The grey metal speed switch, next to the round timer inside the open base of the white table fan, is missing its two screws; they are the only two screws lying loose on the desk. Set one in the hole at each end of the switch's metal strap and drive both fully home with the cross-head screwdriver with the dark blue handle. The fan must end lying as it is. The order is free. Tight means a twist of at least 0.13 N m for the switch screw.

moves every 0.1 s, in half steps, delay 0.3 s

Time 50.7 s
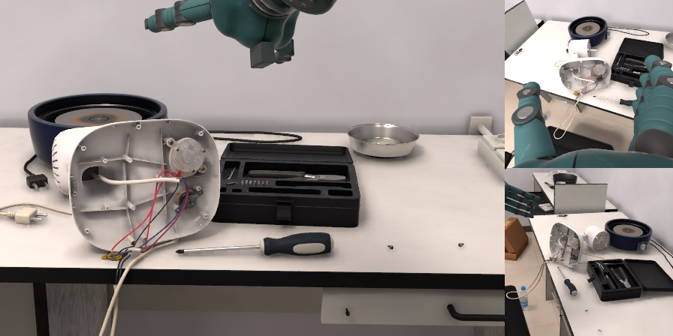C519 R490532479464537585593507536126t500424645i535574647m512574647r488574647l465574647

hold
Ri500503499l500503499
Ri500511495l500511495
Ri500517491l500517491
Ri500519489l500519489
Ri500516489l500516489
Ri500512491l500512491
Ri500508493l500508493
Ri500505496l500505496
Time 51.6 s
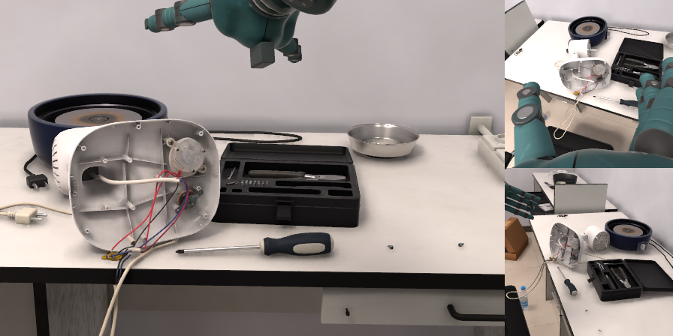C519 R490532479464537585593507536126t500424644i535596634m512574647r488574647l465596634

hold
R506510510496504501500t500504500m500496500r500496500
R513526527489510501500t500507500m500493500r500493500
R523544546484518500500t500510500m500491500r500491500
R533558561477524500500t500510499m500490499r500490499
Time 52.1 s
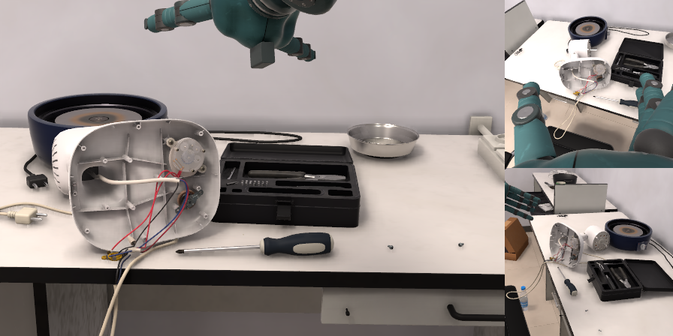C519 R491534481465539585594509534126t500426645i535603629m512571647r488571647l465603629

R541568568472528503500t500509499m500490499r500490499
R551576572470532504500t500508500m500490500r500490500
R557580572469534506500t500507500m500490500r500490500
R562578569469534506500t500507499m500489500r500489500
R566578568467536505500t500507499m500488497r500488497
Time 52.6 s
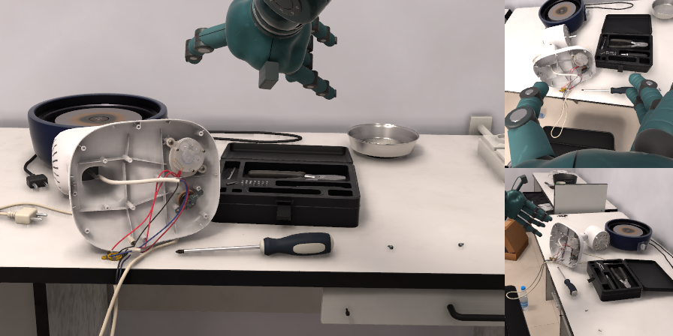C519 R501549495482555581598515511100t500438645i535603629m512557646r488557646l465603629

R571578565467536507500t500508500m500488493r500488493
R575576560467538507500t500509500m500489489r500489489
R580576557466538509500t500510499m500490487r500490487
R583574552466538509500t500511495m500491491r500491491
R589572547468540512500t500511491m500491495r500491495
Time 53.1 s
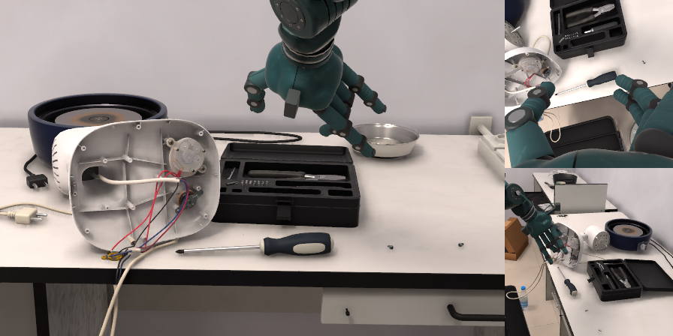C519 R519570512502576565595519474073t500447645i535603629m512537640r488537640l465603629

R592570544467540514500t500510490m500490499r500490499
R597570539467542514500t500509487m500489500r500489500
R601566534467542516500t500509491m500489500r500489500
R604562531466542518500t500509494m500495500r500495500
R603556526468540518500t500508498m500496500r500496500
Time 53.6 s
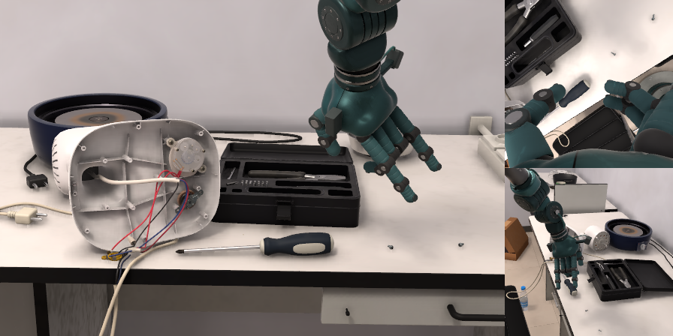C519 R542590524511592537576516437041t500463634i535603629m512523631r488523631l465603629

R602552520468540518500t500507500
R590542513473534515500t500508501
R573530508480528513500
R547518503487518509500t500507500
Rt500506500
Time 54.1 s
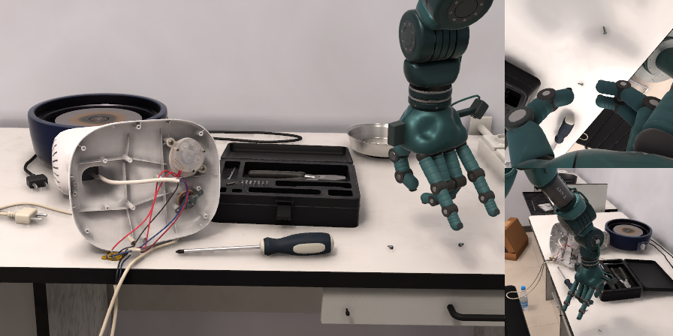C519 R570605529503600504544502410022t500475629i535603629m512516631r488516631l465603629

R504500501t500506500
Rt500502498i500499501m500498499r500498499l500499501
R500500500t500502499i500499500m500499500r500499500l500499500
hold
Rt500501500i500501499m500501500r500501500l500501499
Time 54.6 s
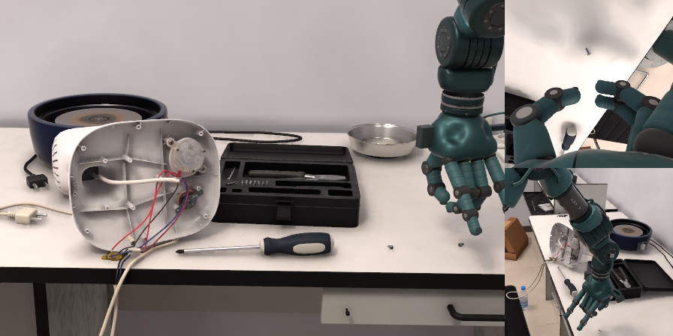C519 R575607529500600500539500408016t500481629i535603629m512515631r488515631l465603629

hold
Rt500501500
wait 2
R502512501500502500500
R506522502500504500500
R508528502500504500500
R507528504500504500500
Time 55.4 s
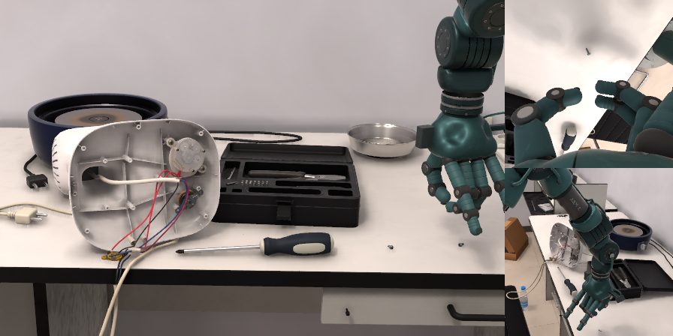C519 R574607529500600500539500408015t500482629i535603628m512515631r488515631l465603628

R507528504500504500500
R507526504500504500500
R508528502500504500500
R508528502500504500500
R506528502500504500500
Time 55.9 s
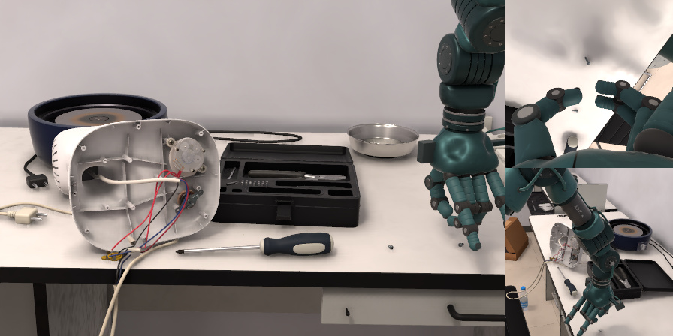C519 R576614530500600500536500407015t500482629i535603629m512515631r488515631l465603629

R506528502500504500500
R506524502
R506522502500502500500
R502516501
R500510500
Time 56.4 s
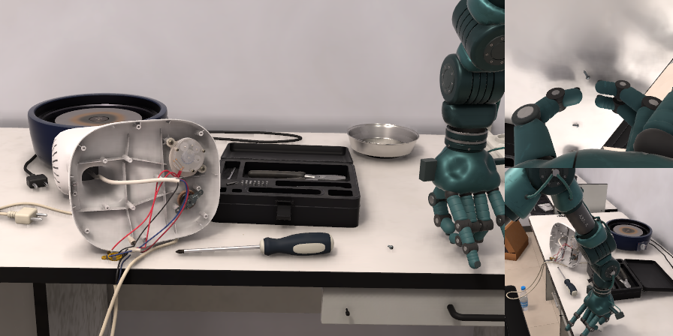C519 R578621531500600500532500405015t500482629i535603629m512515631r488515631l465603629

hold
R500502500
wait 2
Rt500503500m500497500r500497500
Rt500505500m500495500r500495500
R500502500
Rt500504500m500495500r500495500
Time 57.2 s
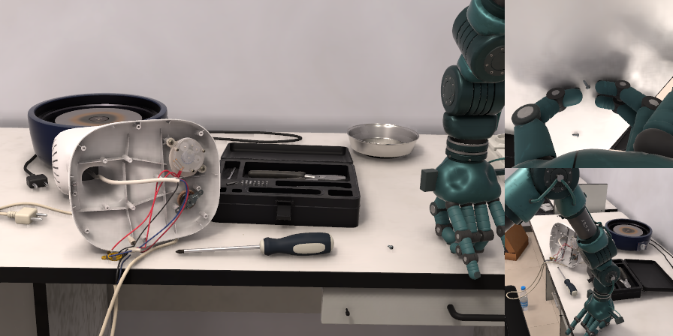C519 R578624531500600500532500405014t500483628i535603629m512515630r488515630l465603629

Rt500504500m500495500r500495500
Rm500495500r500495500
Rt500504500m500495500r500495500
Rt500504500
Rt500504500
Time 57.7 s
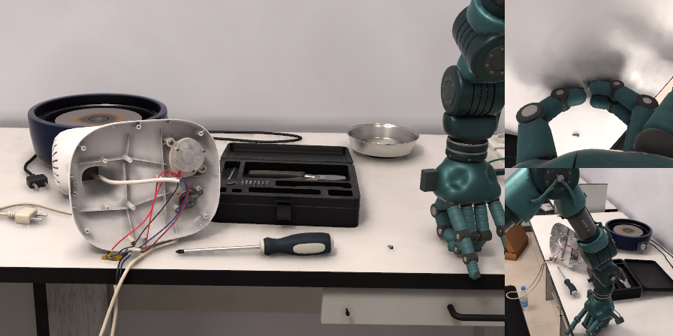C519 R578624531500600500532500405000t500489628i535603629m512506630r488506630l465603629

Rt500500499i500499501m500500499r500500499l500499501
Rt500501499i500495505m500498499r500499499l500495505
Rt500501498i500494505l500494505
Rt500501499i500494505l500494505
Ri500494505l500494505
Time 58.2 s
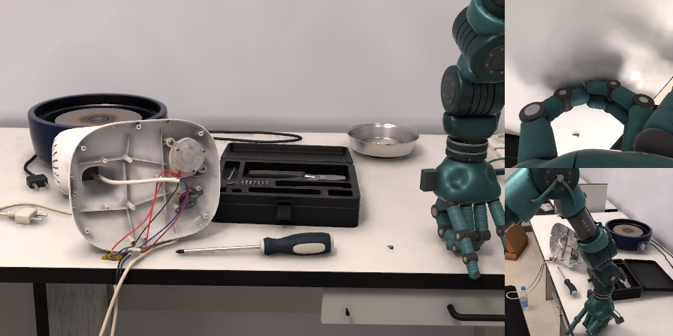C519 R578624531500600500532500405000t500490628i535601631m512505630r488504630l465601631

Rt500501500i500494505r500499500l500494505
R499502502502500501500t500502499m500498499l500494504
Ri500494505l500497502
Rl500499501
R500500500i500493506r500499499l500496502
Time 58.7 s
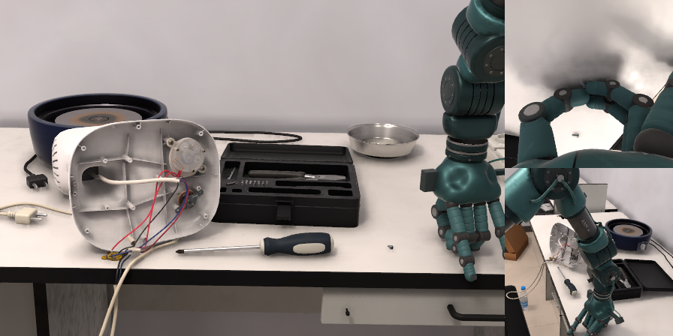C519 R578624531500600499532499405000t500491627i535599632m512504630r488503630l465592638

R500496500i500492506l500497502
R499492502
R499486502r500499500l500496502
R500480500i500495504l500497502
R500474500i500495503l500497501
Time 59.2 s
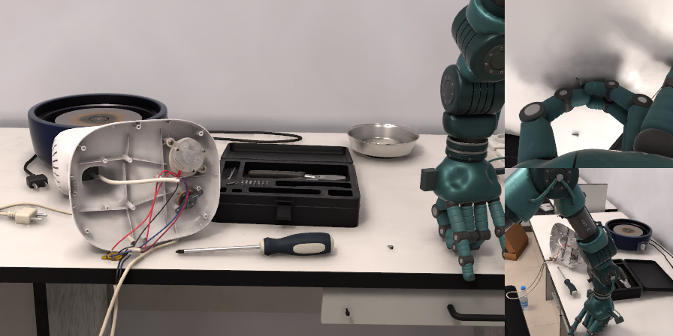C519 R578623531500600500532500405000t500491627i535595635m512503629r488503629l465590639

R500472500i500497502l500497501
R500470500t500500501i500500499m500499500l500499500
R500470500i500501499l500502499
R500482500l500504498
Rt500501500l500504498
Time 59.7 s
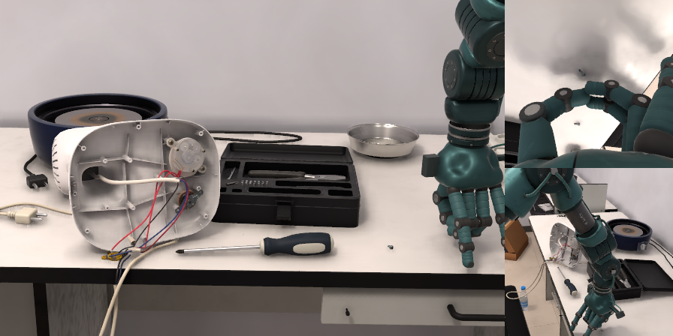C519 R578617531500600500532500405000t500491627i535589640m512503629r488503630l465585642

R500500500l500503498
hold
Ri500501500
R499504502t500500499i500502499m500501500r500501500l500502499
R501512504t500497500i500505496m500505500r500505500l500507496
R503518505t500493501i500508493m500510501r500510501l500511492
R502520507t500492501i500511491m500510501r500511501l500510492
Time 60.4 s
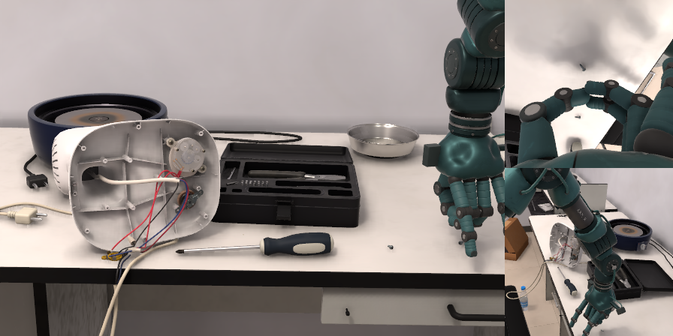C519 R578614531500600500532500405000t500491628i535591638m512503630r488503630l465590639

R500520506i500511491
R500520506m500504500r500504500
R501516504i500504496
R501508502i500503497
hold
